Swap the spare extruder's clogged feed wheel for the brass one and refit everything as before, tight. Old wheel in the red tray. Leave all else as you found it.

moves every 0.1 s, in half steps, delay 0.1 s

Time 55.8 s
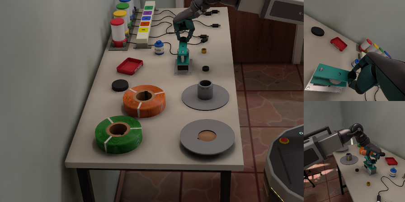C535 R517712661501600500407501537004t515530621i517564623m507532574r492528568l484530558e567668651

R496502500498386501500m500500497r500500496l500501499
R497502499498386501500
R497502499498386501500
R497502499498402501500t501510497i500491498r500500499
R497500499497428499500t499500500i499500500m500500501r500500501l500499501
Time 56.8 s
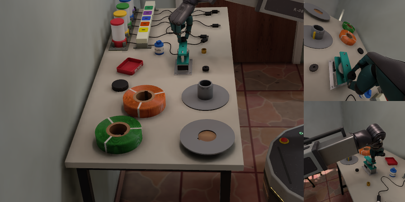C535 R516712661500600500419500441008t514526622i517566623m507532572r492528566l483530557e559667676

R500502500500614500500t501493500i499509500m500501507r500502505l500501505
R500502500500614500500t502493500m500501506r500501506l500500505
R501500502500614500500t501497500i499504500m500503509r500500505l499501509
R501500502502614499500i499501500m500503509r499500505l499501506
R501500502502616499500r499502505l500502506
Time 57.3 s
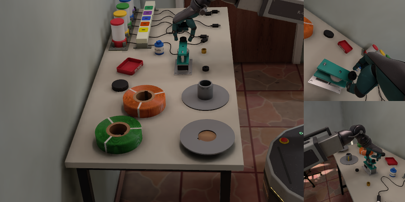C535 R516712661500600498407501537020t515519621i516575623m507534581r492529573l482531565e568668657

R500500500502616499500t500504501i499499500m500502504r499502504l500502505
R500500500504616499500t500507501i500495500l500501504
R500500500503616497500t500510500i500492500
R500500500501616497500t499510500i500490500
R501498502501598497500t500504500i500497500
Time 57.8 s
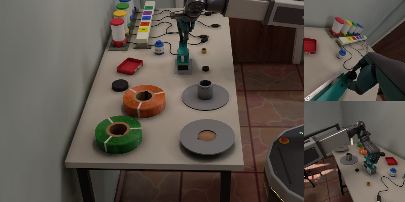C535 R517712661499600499484501599010t515528622i515569623m507536586r491531578l482532570e552667638

R500498500501572497500t500498500i500497500
R500500500501534497500t503507498i501494499m500500499r500500498l501500500
R499500503501494497500t503515495i502486497m500498496r501499496l501499497
R499500503502452499500t503521492i503479494m500498496l502499496
R499500503500416500500m500498496r500499496l502499496
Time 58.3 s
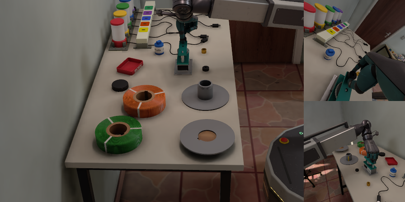C535 R517712661500600500517500599006t515529622i516565623m507535584r492531576l482531568e539667636

R499500503500394500500m500498496r500499496l502499496
R496500501500390500500m500499496r500499496l501499496
R496500501501388502500m500499496r500499496l501499496
R496500501501386502500t501520493m500499496r500499496l501500497
R496500501501386502500m500499496r500499496l500500497
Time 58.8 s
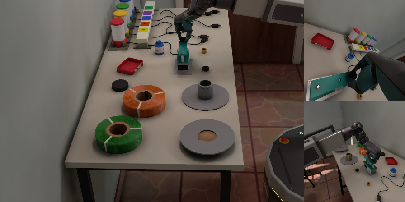C535 R517712661501600500429501571004t515530622i515564622m507533578r492529571l484530562e561668643

R496500501498388501500m500499496r500499496
R496500501498388501500m500499496r500499496l500500498
R496500501498386501500
R496500500498386501500t502521492i503481495m500500497r500500497l500501499
R496500500498386501500
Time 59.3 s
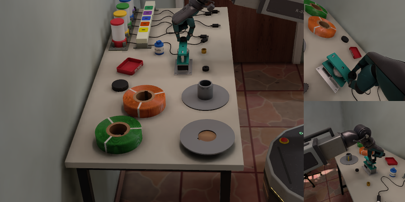C535 R516712661501600501403501477004t515529622i516564622m507532573r492528567l484530558e567668665

R497500499498402501500t501511497i502491498m500500499r500500499
R498500501497428499500t499500500i500501500m500500502r500500501l500499501
R498500501499468498500t499500500m500500502
R498500501499506498500t499500500i499501500
R498500501499546498500t499500500i500501500
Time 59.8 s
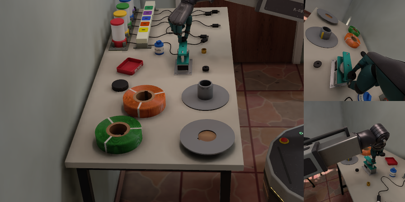C535 R516712661499600500433500425007t515527622i516565623m507532573r492528567l483530558e556667678

R498502501499584498500t499500499
R500502500499606498500t500496499i500505500m500500501r500500501
R500502500500612500500t501492499i500509500m500502505r500500503l500501504
R500500500500614500500m500502506l500501505
R501500502500614500500t501497500i500504500m500501504r499502506l500502509
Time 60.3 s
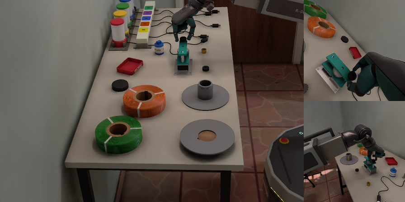C535 R516712661501600499400501497017t514521621i516572623m507533576r492528569l483530560e567668665

R501500502503614501500i499501500m499501506r499502505l500501506
R501500502502614499500m499501506r499502505
R500500500502616499500t500504500i500499500m499503507r500502504l499501505
R500500500502616499500t500508500i500495500
R500500500501614497500t500510500i500492500l500501503
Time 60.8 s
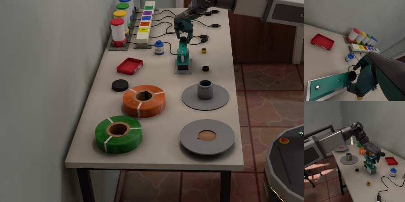C535 R517712661499600499446501584018t515522622i515574623m506536585r491531577l482532569e562668644

R500500500501614497500t500510501i500490500m500500501
R500500500501600497500t500503500
R498500501501572497500t500497500i500497500
R498502501500542496500t502505498i500497499r500500499
Rt503514496i502489498m500499496r500499496l501500498
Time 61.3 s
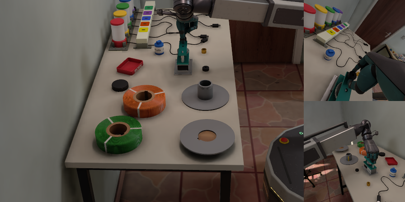C535 R517712661499600500524500597009t514527622i515566623m506536587r492532578l482532570e540667636

R500500500499506498500t503521493i503481495m501498496l501499496
Rt503520493i503480495m501498496r500499496l502499496
Ri503479494m500498496r500499496l502499496
R499500503500490500500t503520493m500498496r500499496l501500496
R499500503500476500500m500499496r500499496l501499496
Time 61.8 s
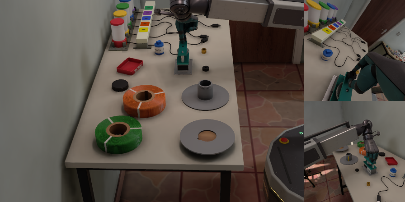C535 R517712661500600500528500596004t514530622i516565623m507534581r492530573l483531565e537667636

R499500503500448500500m500499496r500499496l501499496
R497500503500416500500m500499496r500499496l501500496
R497500503500394500500t502521492m500499496r500499496
R497500503501388502500m500499496r500499496
R497500503501388502500m500499496r500500496l500501498
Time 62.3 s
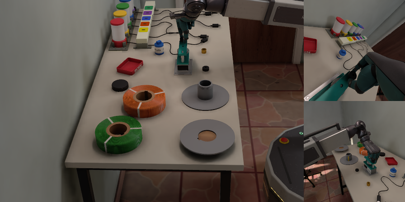C535 R517712661501600500463501593004t514530622i515564622m507532575r492529568l484530559e552667638

R497500503501388502500
R496502501500386500500m500500497r500500497
R496502501498388501500
R496500501498388501500
R496500501498388501500
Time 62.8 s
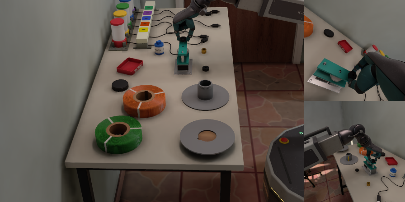C535 R517712661501600501402501517003t515529622i515564622m507532571r492529565l483531556e568668656

R496500501498386501500
R496500501498386501500
R496500501497402499500t500511497i501490498
R498500501497430499500t499500500i500501500r500500501
Rt499499500r500500501
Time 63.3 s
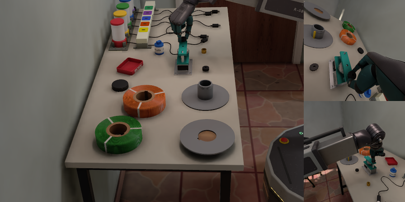C535 R516712661500600501428500431004t516529622i515564622m507532571r492529565l483531556e559667676

R498502501497506499500r500500499
R498502501497544499500t499500500i500501500r500500499
R498500501499576498500t499499500
R499500503499594498500t499495499i500505500m500500501r500500501l500500501
R500502500500598500500t500492499i500509500m500500506r500500504l499500502
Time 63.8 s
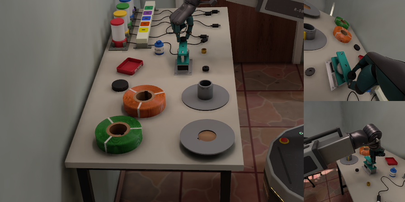C535 R516712661500600500411501455008t514526622i515567623m507532570r492529565l483531556e561667674

R500502500500598500500i500508500m500502510r499502509l499500508
R501500502500600500500t501497500i500504500m500502507r499502509l500500510
R499500503500600500500m500501504r499502507l500501509
R500500500502600499500m500501503l500500503
R500500500502602499500t500504500i499499500m499503507r500501502l499501505
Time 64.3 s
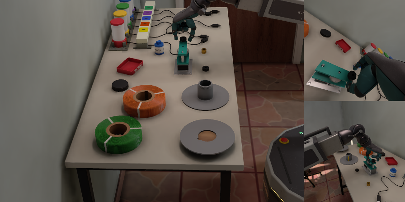C535 R516712662500600499409501541020t515519622i516575623m507533580r491531576l483532567e568668655

R500500500502600499500t500508500i500495500
R498502501502600499500t500510500i500492500l500501503
R500502500501602497500t500510501i500490500m500501502
R500500500501588497500t500499500i500496500
R499500503501566497500t502503499m500500499r500499499l500500499
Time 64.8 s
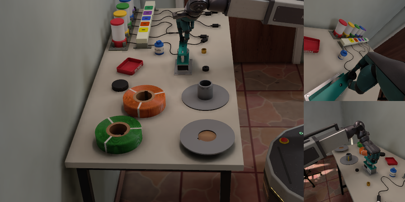C535 R517712661499600499475500597009t513528623i515566623m506536586r492532578l482532570e554667639

Rt503511495i501493498m500498496r500499496l501499497
R498502501499494498500t503519493i502485496m500498496l502499496
R498500501499456498500i502486496m500498496r500499496l502499496
R497500503500424500500t503520494i503484496m500498496r500499496l502500496
R497500503500408500500t503519494m501498496r500499496l501499496
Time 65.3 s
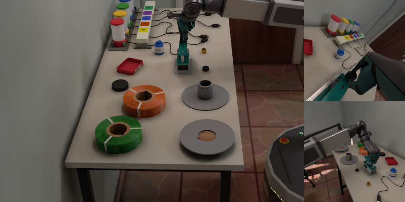C535 R517712661500600500474500597005t514529621i516564622m506534582r492530574l483531565e550667637

R497500503500402500500m501499496r500499496l501499496
R496500501500400500500m500499496r500499496l501499496
R496500501501400502500m500499496r500499496
R496502501499400503500m500499496r500499496
R496500501498400501500m500499496r500499496l500501499
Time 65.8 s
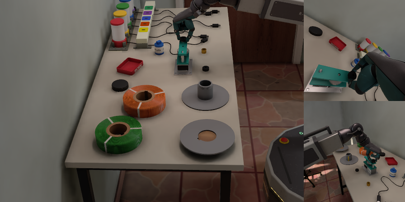C535 R517712661500600501409500541004t514529621i517564622m507532576r492529569l484530559e566668651

R496500501498402501500
R496502501498402501500m500500497r500500497l500501499
R496502500500400500500
R497500499499400498500
R497500499497412499500t501510497i501492498r500500499
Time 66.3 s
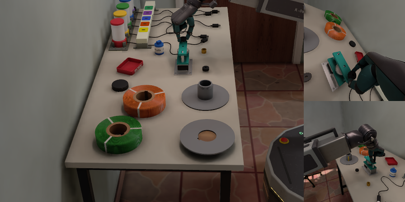C535 R516712661500600501411500454004t515529621i517564622m507532571r492528566l483531557e565668670

R498500501497434499500t499500500i500499500m500500501r500500501
R498500501t500499500i500501500
R498502501499508496500
R498502501499548496500t499500500i500501500
R498502501499584498500t499499500i500501500
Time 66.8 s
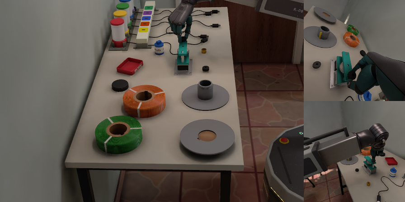C535 R516712661500600501428501430007t516527622i517566623m507532572r492528567l483531557e556667678

R501500502498606501500t500495499i500505500m500500501l500500501
R500500500501612502500t500492500i499508501m500501507r499501504l499500502
R500500500500612500500t501493500r499501506l499500509
R500500500500614500500t500497500i499504500r500501504l500500506
R500500500501616502500m499503506r500502507l500501506
